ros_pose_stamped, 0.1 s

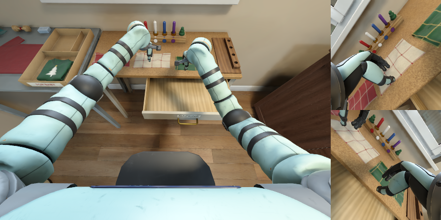R 631 -105 850, 6 0 -100, 100 5 6, 26, tips 13 20 104, 18 59 105, 4 59 106. L 699 88 848, -4 0 -100, -100 5 4, 26, tips 12 -20 105, 18 -58 106, 3 -59 105. Base. Head 0 55. Camera 147 0 1313, 43 0 -90, 0 -100 0
right_pose: {position: {x: 0.6307, y: -0.1046, z: 0.8500}, orientation: {x: 0.689, y: 0.724, z: 0.022, w: 0.023}}
right_gripper: {position: 0.0264}
right_thumb: {thumb_x: 0.0129, thumb_y: 0.0202, thumb_z: 0.1043}
right_index: {index_x: 0.0178, index_y: 0.0593, index_z: 0.1053}
right_middle: {middle_x: 0.0040, middle_y: 0.0591, middle_z: 0.1056}
left_pose: {position: {x: 0.6988, y: 0.0880, z: 0.8480}, orientation: {x: 0.689, y: -0.724, z: -0.014, w: 0.011}}
left_gripper: {position: 0.0261}
left_thumb: {thumb_x: 0.0124, thumb_y: -0.0200, thumb_z: 0.1048}
left_index: {index_x: 0.0181, index_y: -0.0583, index_z: 0.1056}
left_middle: {middle_x: 0.0034, middle_y: -0.0591, middle_z: 0.1052}
base: {forward: 0.0000, left: 0.0000, turn_left: 0.000}
head: {pan: 0.002, tilt: 0.961}

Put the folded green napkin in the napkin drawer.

right_pose: {position: {x: 0.6644, y: -0.1020, z: 0.8516}, orientation: {x: 0.689, y: 0.724, z: 0.015, w: 0.016}}
right_gripper: {position: 0.0263}
right_thumb: {thumb_x: 0.0129, thumb_y: 0.0197, thumb_z: 0.1036}
right_index: {index_x: 0.0178, index_y: 0.0599, index_z: 0.1057}
right_middle: {middle_x: 0.0040, middle_y: 0.0593, middle_z: 0.1056}
left_pose: {position: {x: 0.7040, y: 0.0887, z: 0.8511}, orientation: {x: 0.689, y: -0.724, z: -0.008, w: 0.006}}
left_gripper: {position: 0.0260}
left_thumb: {thumb_x: 0.0125, thumb_y: -0.0195, thumb_z: 0.1048}
left_index: {index_x: 0.0181, index_y: -0.0584, index_z: 0.1055}
base: {forward: 0.0000, left: 0.0001, turn_left: 0.000}
